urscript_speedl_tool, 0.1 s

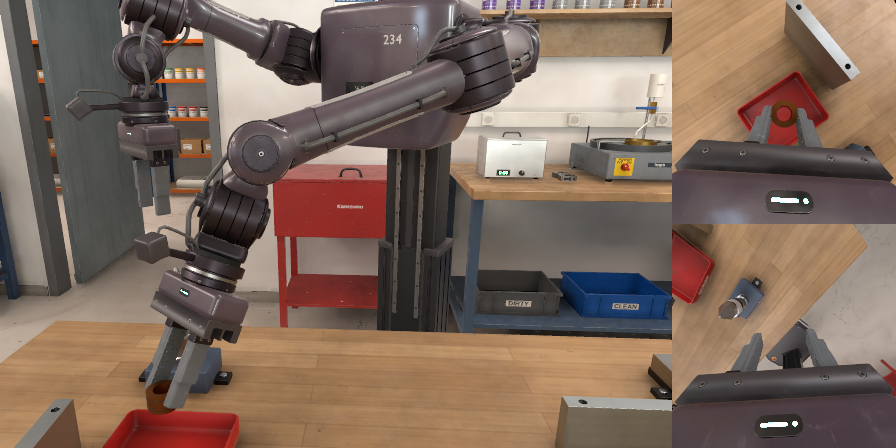R -280 173 727, 0 100 0, -66 0 76, 58. L -187 322 467, -33 87 -37, -73 0 68, 32. Base. Camera 419, 0 27 96, 100 0 0

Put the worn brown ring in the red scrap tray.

speedl(in_tool([0.000, 0.000, 0.000, 0.00, 0.00, 0.00]), a=5) # right
rq_move(121) # right
speedl(in_tool([-0.061, -0.001, 0.107, 0.00, 0.00, 0.00]), a=5) # left
rq_move(255) # left
set_base([0.000, 0.000, 0.00])
